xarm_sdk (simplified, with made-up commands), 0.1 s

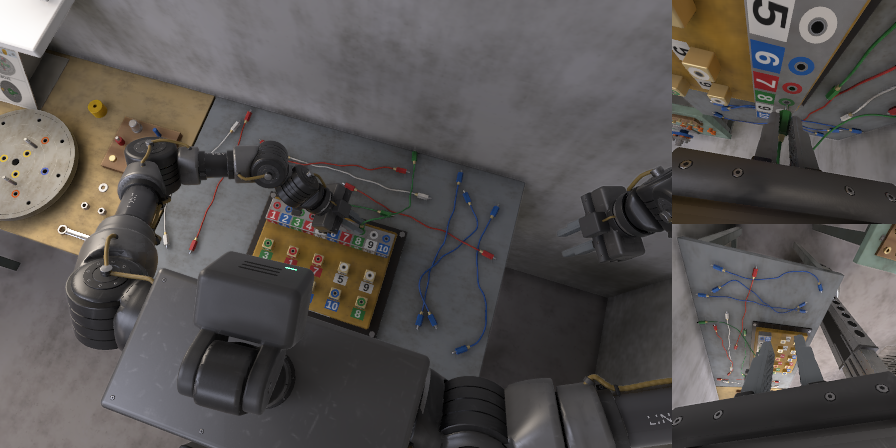R 413 -381 406, -13 28 -95, -91 -42 0, 26. L 422 3 99, 0 -68 -73, 100 -1 0, 13. Base. Camera 83 -101 1238, 27 13 -95, 32 -95 -4
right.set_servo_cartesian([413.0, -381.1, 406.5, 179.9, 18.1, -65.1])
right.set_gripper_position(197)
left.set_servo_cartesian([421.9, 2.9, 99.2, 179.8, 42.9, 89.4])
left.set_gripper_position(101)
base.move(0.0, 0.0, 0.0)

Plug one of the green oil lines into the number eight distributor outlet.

right.set_servo_cartesian([413.1, -380.9, 406.6, 180.0, 18.1, -65.1])
left.set_servo_cartesian([422.1, 2.9, 92.5, 179.8, 42.9, 89.4])
left.set_gripper_position(0)
base.move(-0.1, 0.0, 0.0)
